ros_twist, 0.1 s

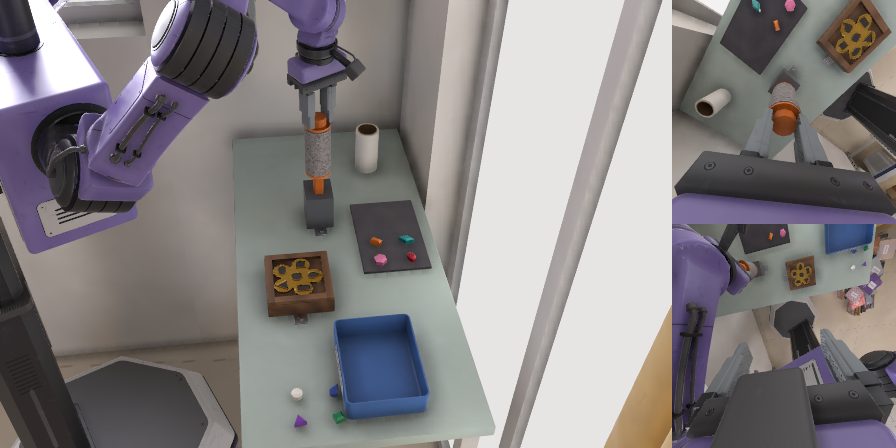R 355 -123 504, 0 0 -100, -43 -90 0, 94. L 498 -79 245, 0 0 -100, -100 -9 0, 31. Base. Camera -57 -1054 980, 39 64 -66, 86 -52 1

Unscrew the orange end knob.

right_twist: {linear: {x: 0.000, y: 0.000, z: 0.000}, angular: {x: 0.00, y: 0.00, z: 0.00}}
right_gripper: {position: 0.094}
left_twist: {linear: {x: 0.000, y: -0.001, z: -0.007}, angular: {x: 0.00, y: 0.00, z: -0.78}}
left_gripper: {position: 0.042}
cmd_vel: {linear: {x: 0.000, y: 0.000}, angular: {z: 0.00}}
